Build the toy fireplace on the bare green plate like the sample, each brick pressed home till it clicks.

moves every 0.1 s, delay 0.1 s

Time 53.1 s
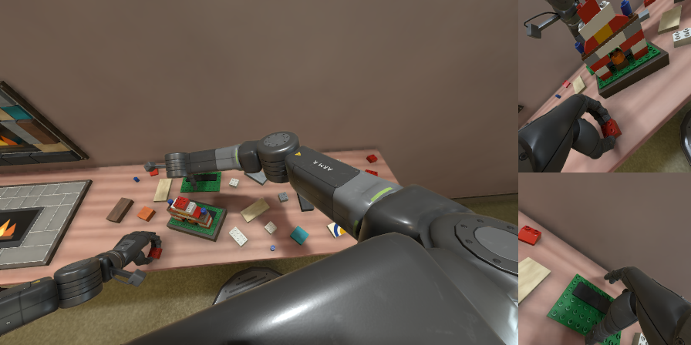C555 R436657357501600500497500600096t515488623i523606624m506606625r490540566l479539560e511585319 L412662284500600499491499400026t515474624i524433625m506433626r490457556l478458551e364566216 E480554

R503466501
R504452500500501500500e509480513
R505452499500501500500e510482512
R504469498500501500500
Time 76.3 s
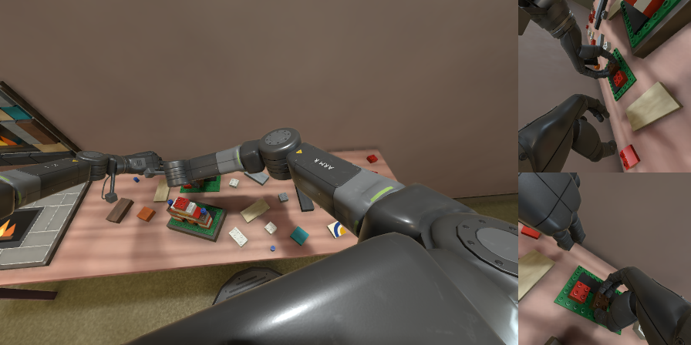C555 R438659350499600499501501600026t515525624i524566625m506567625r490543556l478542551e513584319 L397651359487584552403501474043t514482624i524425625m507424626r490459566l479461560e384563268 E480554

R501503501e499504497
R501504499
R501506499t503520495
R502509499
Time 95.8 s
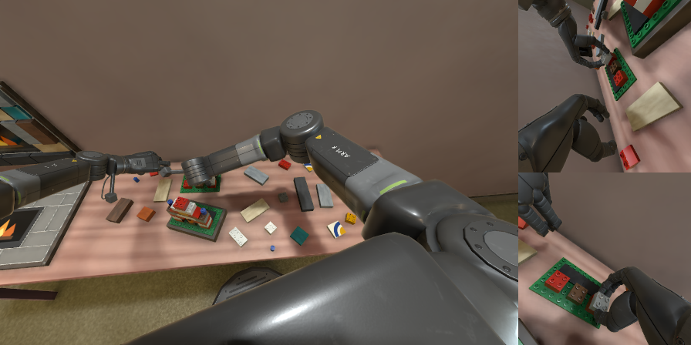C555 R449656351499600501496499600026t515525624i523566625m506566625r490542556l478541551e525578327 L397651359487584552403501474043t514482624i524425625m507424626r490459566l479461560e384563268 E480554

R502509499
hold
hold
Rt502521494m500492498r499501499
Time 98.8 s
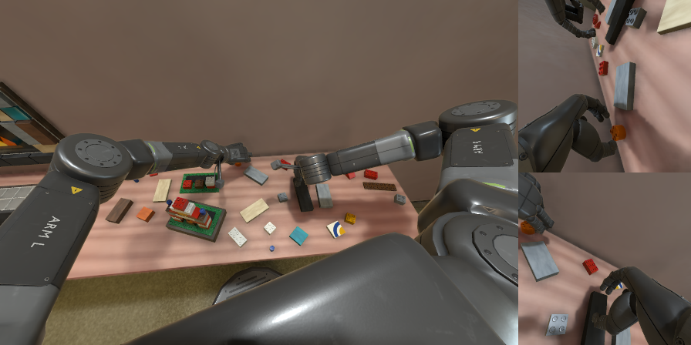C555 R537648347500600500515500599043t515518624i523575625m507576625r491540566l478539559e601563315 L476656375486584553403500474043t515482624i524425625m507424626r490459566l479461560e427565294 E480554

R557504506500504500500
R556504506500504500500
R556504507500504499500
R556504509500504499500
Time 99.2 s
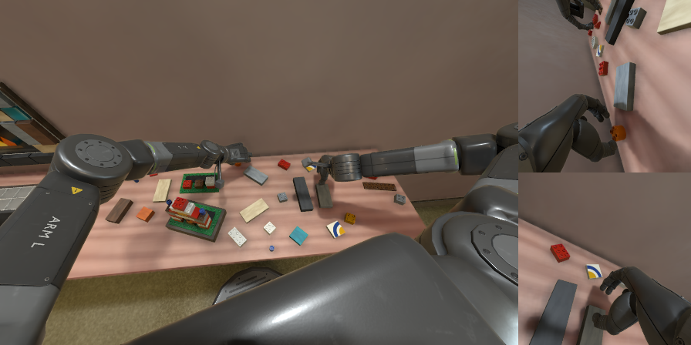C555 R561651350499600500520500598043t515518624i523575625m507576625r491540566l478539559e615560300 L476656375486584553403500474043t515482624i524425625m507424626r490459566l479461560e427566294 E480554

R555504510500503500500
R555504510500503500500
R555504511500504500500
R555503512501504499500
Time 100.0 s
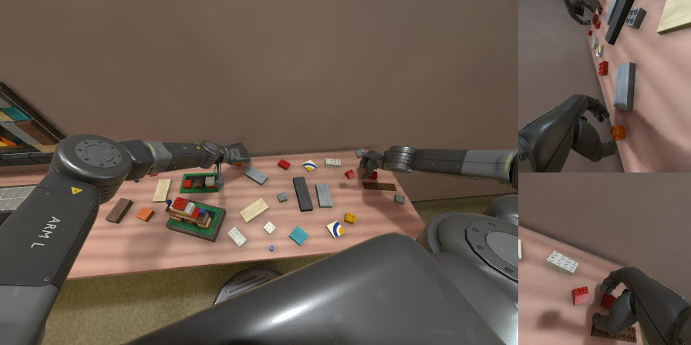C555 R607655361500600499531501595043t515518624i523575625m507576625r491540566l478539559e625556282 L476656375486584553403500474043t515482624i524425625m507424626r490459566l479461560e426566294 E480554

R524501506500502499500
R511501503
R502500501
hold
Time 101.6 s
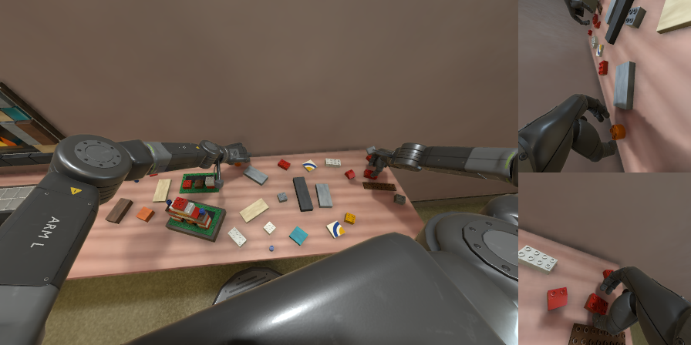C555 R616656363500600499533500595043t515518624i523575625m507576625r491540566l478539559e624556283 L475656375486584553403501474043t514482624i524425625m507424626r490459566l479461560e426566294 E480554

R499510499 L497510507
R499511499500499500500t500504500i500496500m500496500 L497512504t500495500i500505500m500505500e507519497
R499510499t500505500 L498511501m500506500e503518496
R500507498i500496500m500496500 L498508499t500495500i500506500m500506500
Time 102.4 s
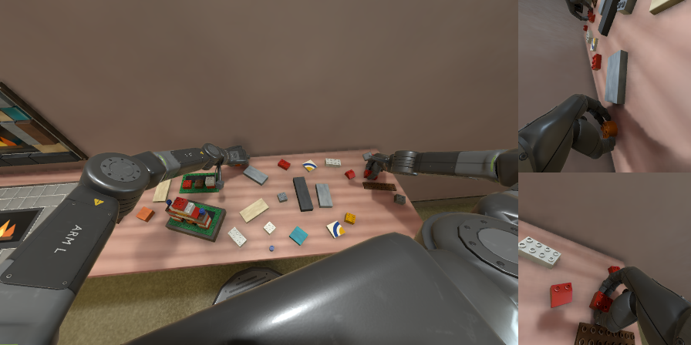C555 R616663363500600500532500595030t515523624i523569625m507569625r491540566l478539559e623558287 L474663378486584553403500474030t515476624i524432625m507431626r490459566l479461560e431575292 E480554

Rt500501500i501500500m499500500 Lt501493499i499504499m500504499r500500498l500500498
Rt501510498i500497499m500497499r500500499l501500499 L499500497r500500497
Rt502519495i499494498m500494497r500500497l501500497 L497499494t500495499r500500497l500500497
Rt502521494i498491498m500491497 L495499490t500496499i500502500r500500497
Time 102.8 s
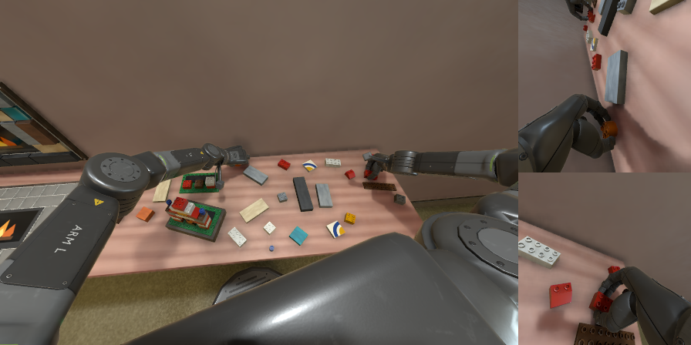C555 R616663363500600500532500595029t515524624i524567625m506568625r491540566l479539559e622558287 L474663378486584553403500474027t515475624i524433625m507433625r490460564l479461558e430575292 E480554

Rr500500497l500500497 L492499485t501497499l500499498
Ri499489497m499490497r500500497 L491499483t501498500i500501500m500502500
Rt501519495l500500498 L491499484
Rr499500497l501501498 L494499488t500498500m500501500r500500501l500500501
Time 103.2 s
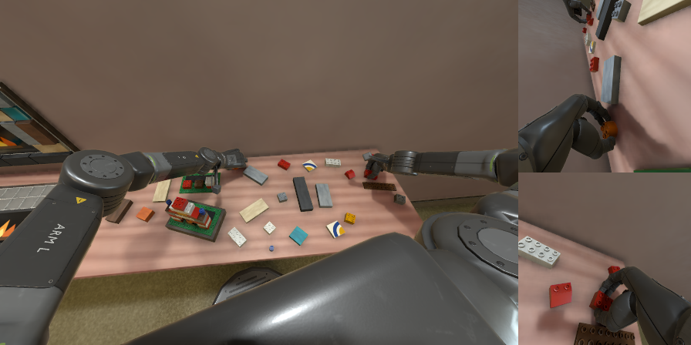C555 R616663363500600500532500595026t516526624i523567625m506567625r491540561l479539556e622558287 L471663373485584553403500474028t515476624i524433625m507433625r490460562l478460556e423573291 E480554

L496499493t500499500i500501500m500500499r500500501
Rr500501497l500501498 L498499496t500500499i500499500m500499500r500501500
L499499498t500501500i500498500m500498500r500500499
Lt500502500i500497500m500498500l500500499
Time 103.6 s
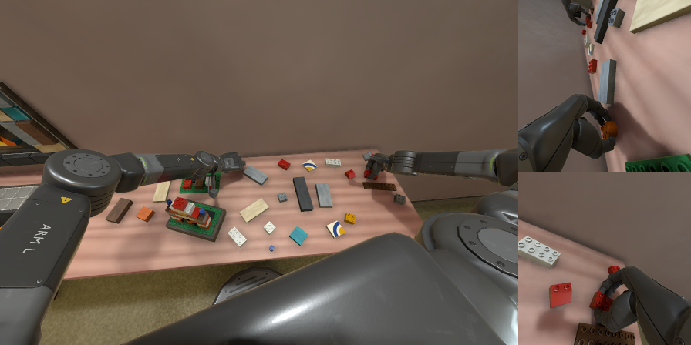C555 R616663363500600500532500595026t515525624i524567625m506567625r490540558l479541553e622558287 L470663370486584553403500474029t515476625i524433626m507432625r490460562l478460556e420571291 E480554

Rr499501499l500501498 L500496499499500500500t500503500i500497500m500497500
L500494499497500499500t500506500i500493500m500493500r500500501l500501501
L500491500493500498500t500504500r500500502l501501502e505493503
Rr500502499 L499491501491500497500l501501503e506494503
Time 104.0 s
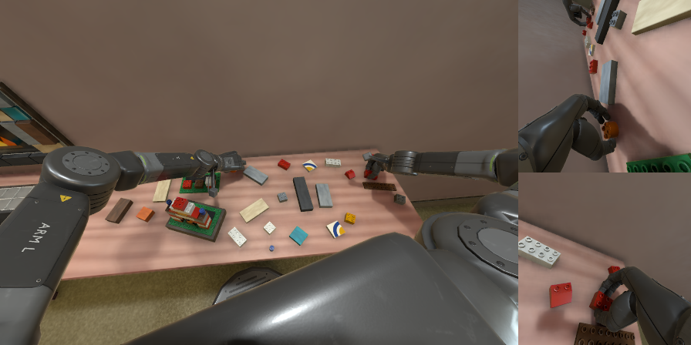C555 R616663363500600500532500595026t515525624i524567625m506567625r490541557l478542551e623558287 L470662370486585551403500474037t515480624i524428626m507428626r490460562l478460556e420570291 E480554

L498491501490500497500r500500502e507495503
L499492500489500497500r500500502e509498503
L499491501488500497500r500500502l500500501e510502502
L499492501488500497500e511507502
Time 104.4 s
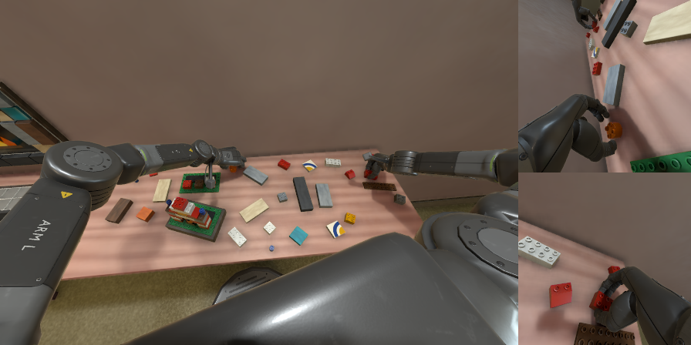C555 R616663363500600500532500595026t515525624i524567625m506567625r490543556l478542551e623558287 L470659370490592538403500474043t514482624i524425625m507424626r490460564l479461559e422568292 E480554

L499493501487500497500e514511500
L499493501487500497500e519514501
L499494501488500497500e525517500
L499496501490500497500e533521500
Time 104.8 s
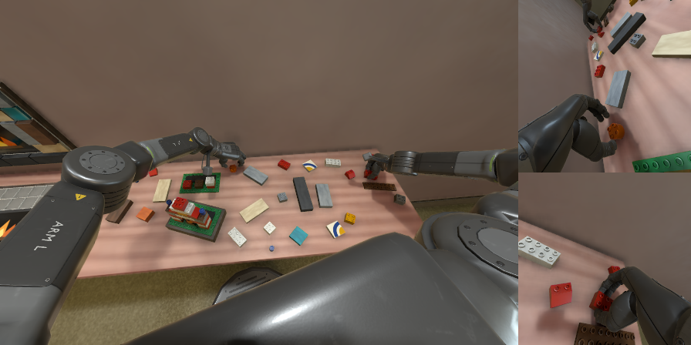C555 R616663363500600500532500595026t515525624i524567625m506567625r490543556l478542551e623558287 L470657370494598520403499474043t514482624i524425625m507424626r490460566l478461560e428572293 E480554

L499497500491500497500
L499498498
L500498497498500500500
R499498498 L497498498
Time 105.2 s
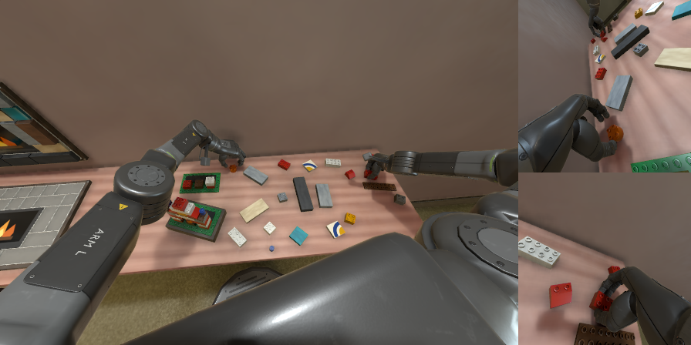C555 R616663363500600500532500595026t515525624i524567625m506567625r490543556l478542551e622558287 L470656370498600508403500475043t514482624i524425625m507424626r490460566l478461560e443581291 E480554

hold
hold
hold
hold
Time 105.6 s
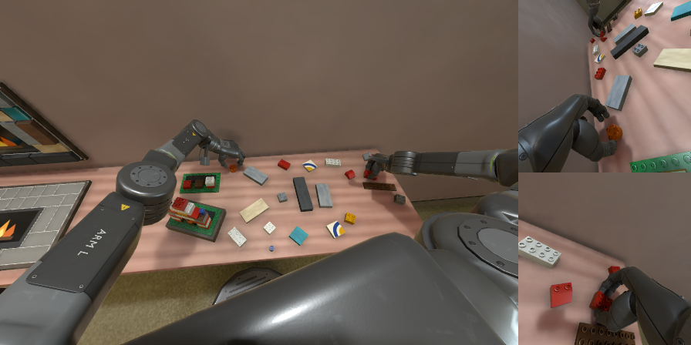C555 R616663363500600500532500595026t515525624i524567625m506567625r490543556l478542551e623558287 L469656370497600508403499475043t514482624i524425625m507424626r490460566l478461560e443581291 E480554

hold
L499499499499496499500e487494501
L499498499499492499500
L498498499499487499500e466487502
L499498499498484498500
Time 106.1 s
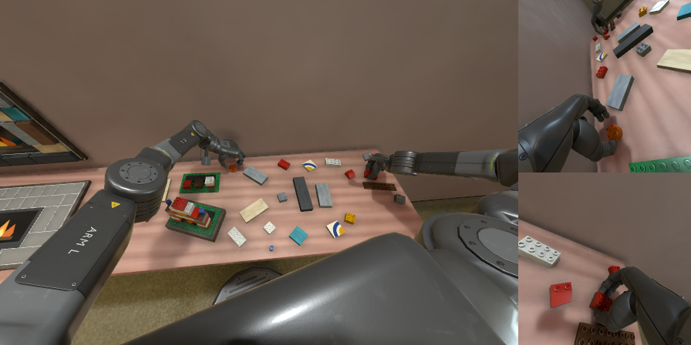C555 R616663363500600500532500595026t515525624i524567625m506567625r490543556l478542551e622558287 L469656370497600506405500469043t514482624i524425625m507424626r490460566l478461560e437578292 E480554

L500498500498482498500
L499498500498482498500e483493499
L499498500498482498500
L498498501498483498500e490495498
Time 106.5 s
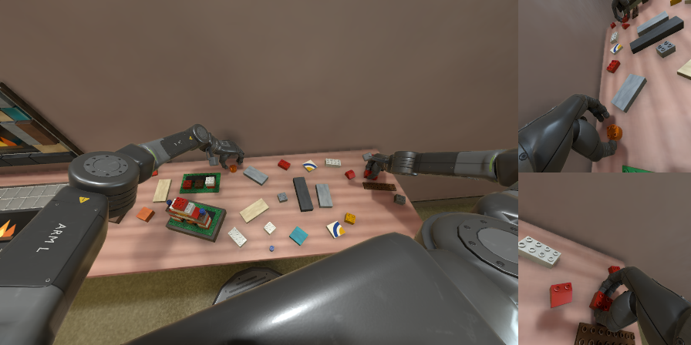C555 R616663363500600500532500595026t515525624i524567625m506567625r490543556l478542551e622558287 L469656370499600503415500447043t514482624i524425625m507424626r490460566l478461560e427574292 E480554

L499501501499487499500
L500505499499491499500
L500508499499494500500e504508499
L500511499t501497500i500503500m500503500
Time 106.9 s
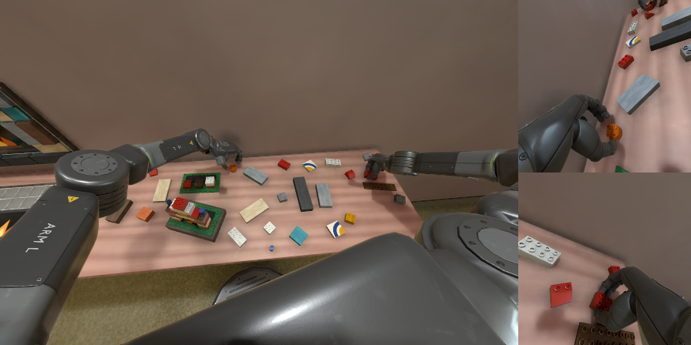C555 R616663363500600500532500595026t515525624i524567625m506567625r490543556l478542551e623558287 L469657371500600501427501431043t514482624i524425625m507424626r490460566l478461560e425573292 E480554

L500511498500499500500t501495500i500505500m500506500
L499508498t500495500i500505500
L499505499t500495500i500505500m500506500
Lt500496500i500505500m500506500e503508498
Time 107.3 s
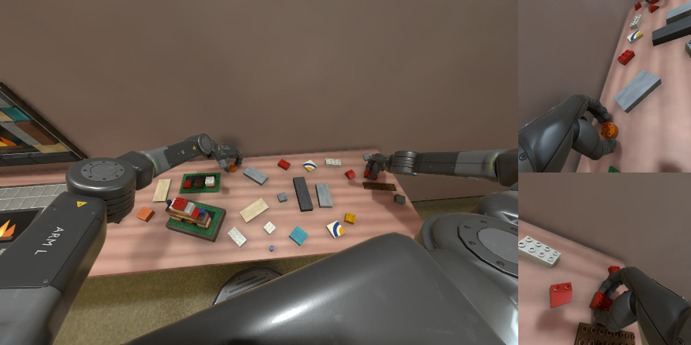C555 R616663363500600500532500595026t515525624i524567625m506567625r490543556l478542551e622558287 L469662371500600500430500429034t515478624i524429626m507429626r490460566l478461560e426577291 E480554

L500500499t500496500i500505500m500506500
Lt500501500i500506500m500501500
Li500506500
Lt500493498i500502499m499504498
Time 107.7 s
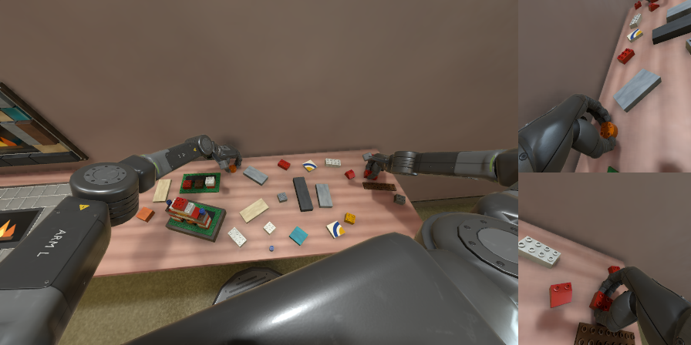C555 R616663363500600500532500595026t515525624i524567625m506567625r490543556l478542551e622558287 L469663371500600500430500429028t515476625i524435626m507433626r490460566l478461560e427579290 E480554

Lt501484496i499503498m499508497r500500498l501499498
L499498499t501487497m500506498r500500497
L499495499501499499500t501487498i499505499m500507498r500500497l501500497
L498489498504499497500t501485497i499507499m500508498r500500497l500500498
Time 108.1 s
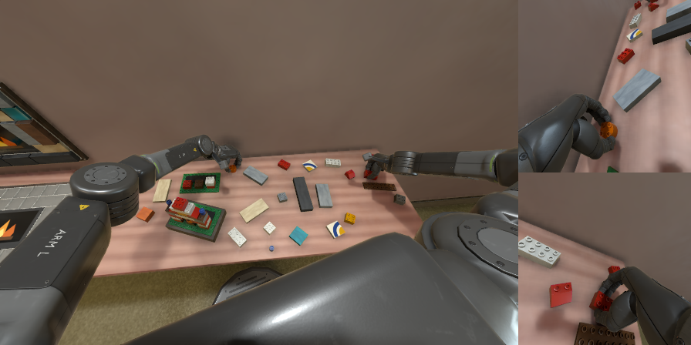C555 R616663363500600500532500595026t515525624i524567625m506567625r490543556l478542551e622558287 L469663371500600500429500429025t515475624i524435625m506434625r490460564l479460558e427579290 E480554

L497482498507498494500t501484496i499507498m500509497r500500497l500500498
L496476497509494492500r500500497l500500498
L495473495508490492500t502484496i499507498r500500497l500499498
L494476492507488494500t502483496l500499498
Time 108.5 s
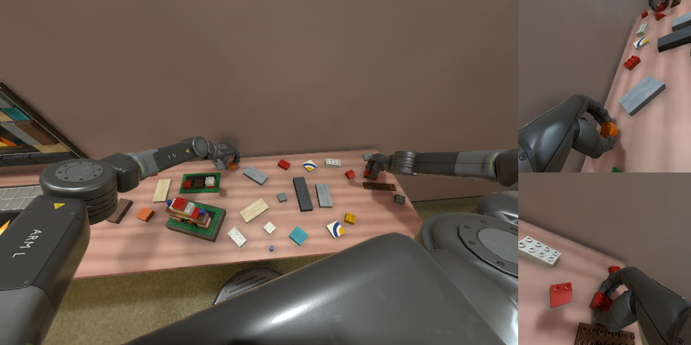C555 R616663363500600500532500595026t515525624i524567625m506567625r490543556l478542551e623558287 L469656371507599509433511426025t515474624i524435625m507434626r490460560l479460555e417574289 E480554

L493482491505488495500t502482495i499508498m499510496r500499498l500499498
L491487491504488496500t502479494i498510497m499512495l500499498e516453510
Rt500520494m500490496 L488491492503488498500r500499498l500499498e511467505
L485494492502487499500t501478494r499499499e500482501
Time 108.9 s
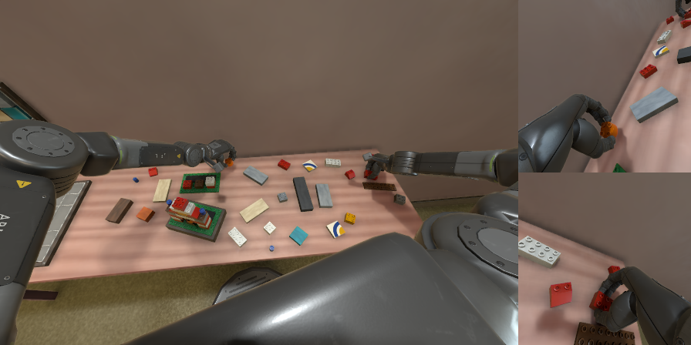C555 R616663363500600500532500595026t515525624i524567625m506567625r490543556l478542551e623558287 L466648368513597519448523418024t516474624i524436625m506435626r490459558l478459552e416554292 E480554

L485497491501487499500r499499499e496491498
L484499489500485500500e496492498
L483499488498483501500e499490499
L483499487497482501500e499491499
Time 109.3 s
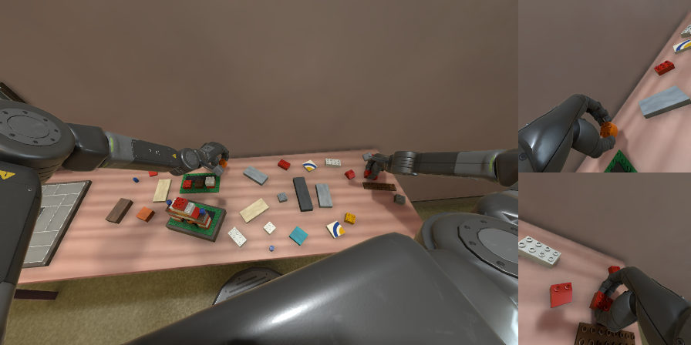C555 R616663363500600500532500595026t514525624i524566625m506567625r490543556l478542551e623558287 L460647365509597523465525410024t515474624i524435625m506435625r490458556l478458551e414548291 E480554

L482499487496482501500e502490500
L482499487495482501500e502491500
L482499488494482501500e502492500
L482499489494482500500e502493500
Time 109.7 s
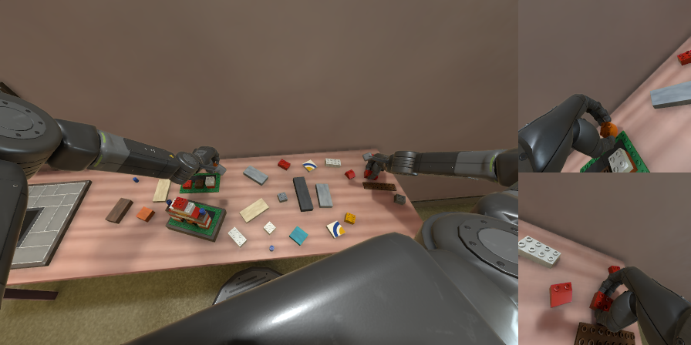C555 R616663363500600500532500595026t514525624i524566625m506567625r490543556l478542551e623558287 L452647359502598519490519402024t515474624i524436625m506435625r490458556l478458551e413544290 E480554

Rt502520494 L482499488494482500500e499495499
L482499488494482500500e496497498
L482499488494482499500e493500497
L483500488494482498500e490504496
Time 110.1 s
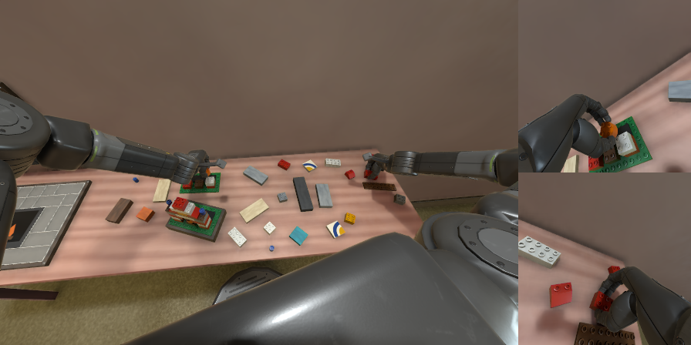C555 R616663363500600500532500595026t514525624i524566625m506567625r490543556l478542551e622558288 L445647354498599511516511402024t515474624i524435625m506435625r490458556l478458551e412543289 E480554

L484501489495482498500e489508496
L486503491496483499500e491512497
L490507494497485499500e492518498
L494510496498489499500e495519499
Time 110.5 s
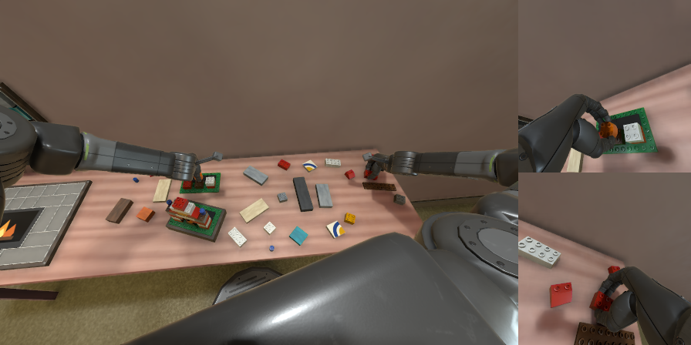C555 R616663363500600500532500595026t514525624i524566625m506567625r490543556l478542551e623558288 L438648350499600503541503409024t515474624i524435625m506435625r490458556l478458551e407545288 E480554

L497509498499493499500e500516501
Rt503520495i498490497 L499509499e499515500
L499507499500499500500e498513499
L499504499e498510499
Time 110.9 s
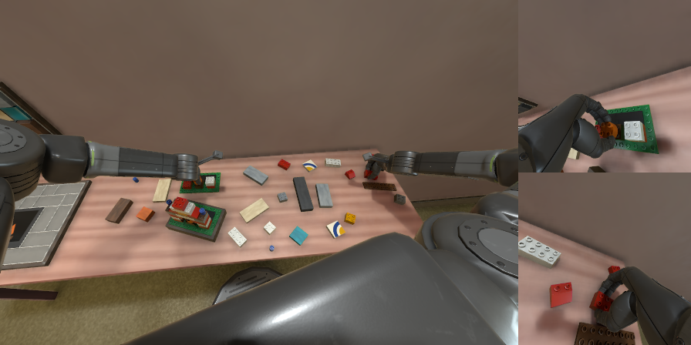C555 R616663363500600500532500595026t515525624i523567625m506567625r490543556l478542551e623558287 L437652349500600500551500414024t515474624i524435625m506435625r490458556l478458551e405552287 E480554

Le497506498
L500500499
hold
hold
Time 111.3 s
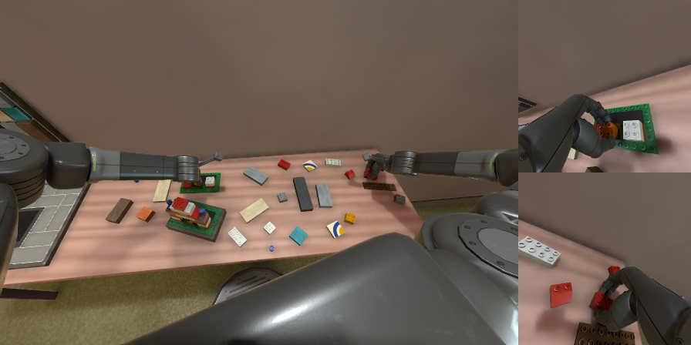C555 R616663363500600500532500595026t515525624i523567625m506567625r490543556l478542551e623558288 L437654349500600500552500414024t515474624i524435625m506435625r490458556l478458551e404556286 E480554

hold
L499499499
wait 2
L499500500500499500500e500505500
L499501500500498500500e499508499
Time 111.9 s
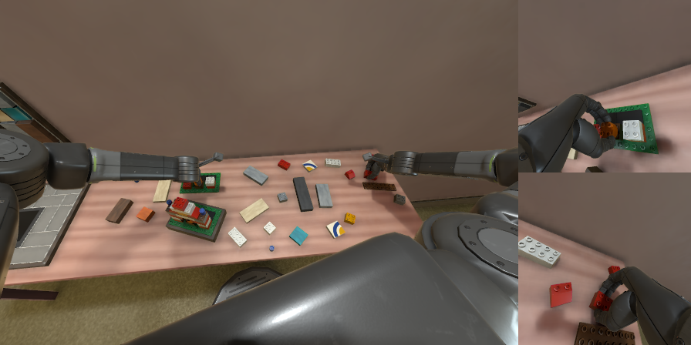C555 R616663363500600500532500595026t515525624i523567625m506567625r490543556l478542551e623558288 L437654349500600500552500414024t515474624i524436625m506435625r490458556l478458551e404556286 E480554

L499503499e499510499
L499502500e498509498
L500504499e498511498
L500504499t500479493r500499499e498511498
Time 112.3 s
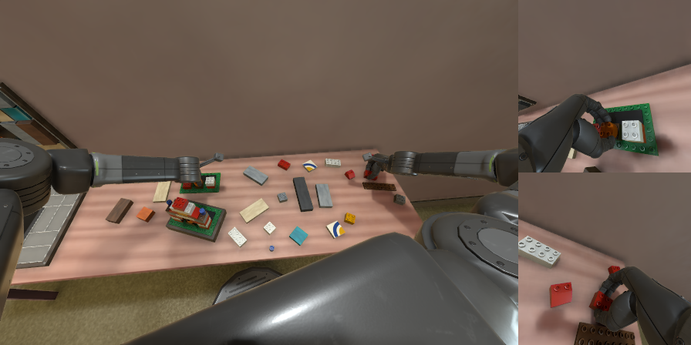C555 R616663363500600500532500595026t515525624i523567625m506567625r490543556l478542551e623558288 L437656350500600500553500415024t515474624i524435625m506435625r490458556l478458551e403559285 E480554

L500506498e499512498
Rt501520494 L499509498e498513497
L499510498
L499510498
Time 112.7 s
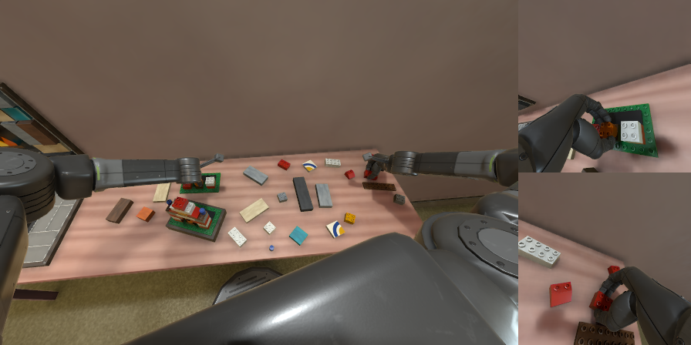C555 R616663364500600500532500595026t515525624i523567625m506567625r490543556l478542551e622558288 L437657350500600501553501415024t515474624i523436625m506435625r490457556l478458551e402563285 E480554

hold
hold
L499503498t500484496i499506498m500508497
L500500498t500494499i500502499m500503499
L500499498t500501500i500499500m499500500
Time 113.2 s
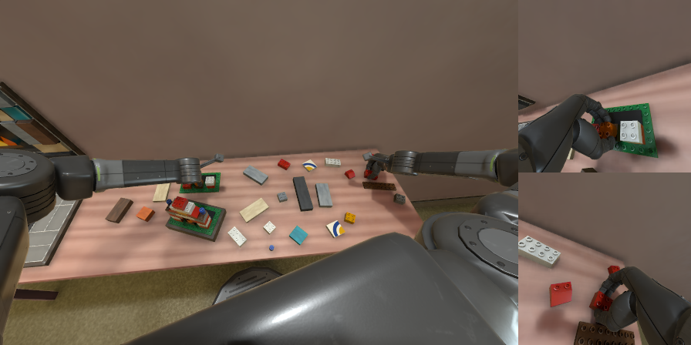C555 R616663364500600500532500595026t515525624i523567625m506567625r490543556l478542551e622558288 L437657350500600501553501415024t515475624i523436625m506435625r490457556l478458551e401564284 E480554

L500498498t500501500m500499500
L500493498t500502500i500499500m500499500
L501486498500501500500t500502500i500498500m501498500
L506481495500504500500t500505500i500493500m500493500r500501501l500501501
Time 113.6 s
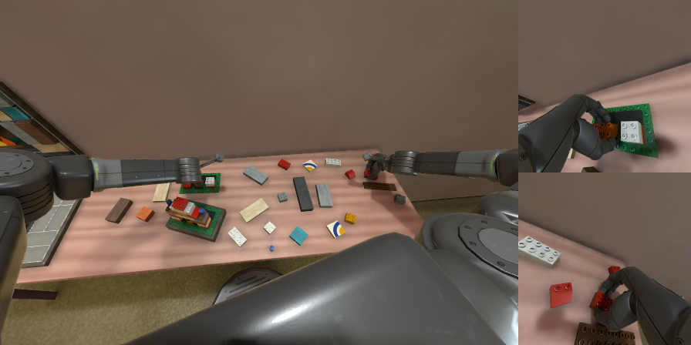C555 R616663363500600500532500595026t515525624i523567625m506567625r490543556l478542551e623558287 L437656349500600500553500415029t515477624i524434625m506433625r490457556l478458551e401563284 E480554

L513479490500507500500t500506500i500491500m500492500r500503503l500500503
L522482484500512500500t500503500m500494500r500502506l500501503e498484500
L529486480500517500500r500501504l501502506e500486501
L533491477500519500500r500500503e501491501
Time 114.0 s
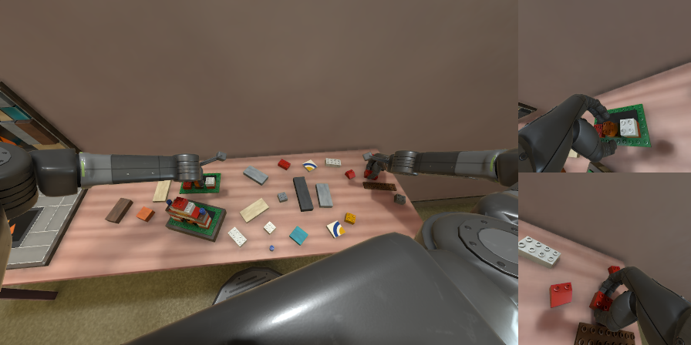C555 R616663363500600500532500595026t515525624i523567625m506567625r490543556l478542551e623558287 L443648346500600500544500410042t515482624i524426625m506425625r490460559l478459554e399557283 E480554

L535495476500520500500r500499504l500500503e503495502
L535499476500520499500l500500502e506496504
L535501476499520499500r500500502
L535502476499520500500r500500502
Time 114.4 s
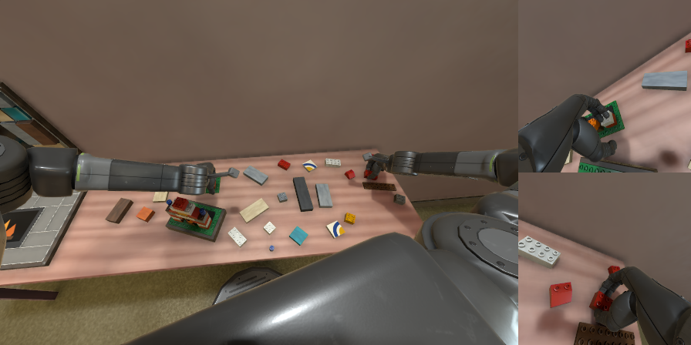C555 R616663363500600500532500595026t515525624i523567625m506567625r490543556l478542551e623558288 L457646336500600501517501401043t515482624i524425625m506424625r490459564l478460558e400554284 E480554

L536503476500520500500e505515502
L535505476500520500500r500500501e502521500
L535506476500520499500e505525500
L535507476500520499500e505528499
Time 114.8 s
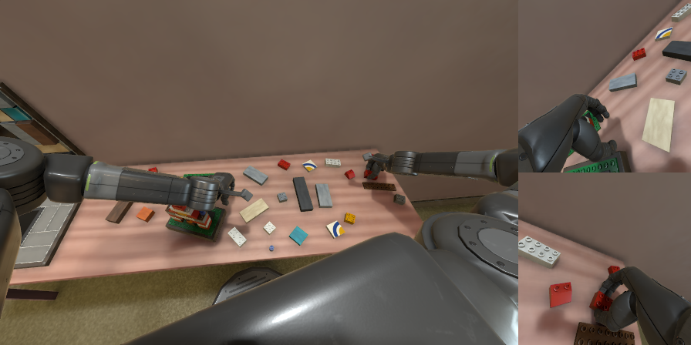C555 R616663363500600500532500595026t515525624i523567625m506567625r490543556l478542551e622558288 L472648327499600500487500401043t515482624i524425625m506424625r490460566l478461559e402559285 E480554

L535507476500520499500e507531498
Rt500520494 L536508475500520500500e510527500
L536507476500520500500e513524501
L536507476500520500500e515521502
